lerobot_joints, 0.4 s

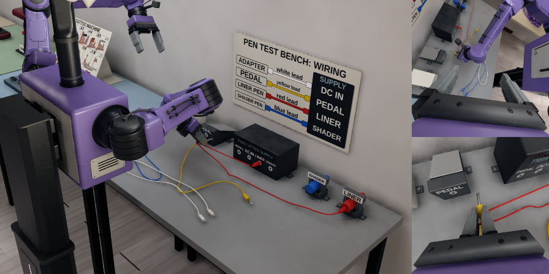R joints 97 -2 58 81 44 79 75, 564 29 65, 53 -15 -83, -9 -99 12, 12. L joints 159 46 27 94 20 -94 145, 471 201 407, -11 -66 -75, -97 -11 24, 94. Torso joints 806. Base. Camera -531 -1238 1023, 58 65 -49, 75 -66 0
{"right_j1.pos": 97.0, "right_j2.pos": -1.6, "right_j3.pos": 58.1, "right_j4.pos": 81.2, "right_j5.pos": 43.8, "right_j6.pos": 79.1, "right_j7.pos": 75.1, "right_grip.pos": 13, "left_j1.pos": 158.6, "left_j2.pos": 46.2, "left_j3.pos": 26.5, "left_j4.pos": 94.2, "left_j5.pos": 20.4, "left_j6.pos": -94.4, "left_j7.pos": 145.1, "left_grip.pos": 100, "t1.pos": 805.6, "forward.pos": 0.0, "left.pos": 0.0, "turn_left.pos": 0.0}

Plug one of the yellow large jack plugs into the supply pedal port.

{"right_j1.pos": 96.6, "right_j2.pos": -0.9, "right_j3.pos": 59.3, "right_j4.pos": 82.1, "right_j5.pos": 43.6, "right_j6.pos": 77.4, "right_j7.pos": 75.8, "right_grip.pos": 1, "left_j1.pos": 158.6, "left_j2.pos": 46.2, "left_j3.pos": 26.5, "left_j4.pos": 94.2, "left_j5.pos": 20.4, "left_j6.pos": -94.4, "left_j7.pos": 145.1, "left_grip.pos": 100, "t1.pos": 805.6, "forward.pos": 0.0, "left.pos": 0.0, "turn_left.pos": 0.0}
